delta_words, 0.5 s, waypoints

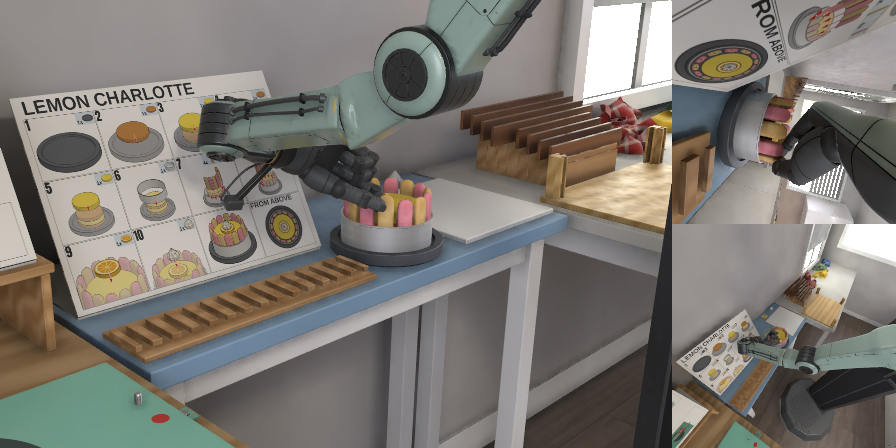R 71 386 1273, 85 49 -18, 26 -9 96, 1, tips 20 41 149, 22 67 150, 8 53 78, -14 51 69. Base. Camera 486, 1 32 95, 100 -2 0

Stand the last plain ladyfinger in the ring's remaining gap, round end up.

R left 1 down 8 tipaway 0 close 1t501505498i501494498m500501500r500500500 B500500500
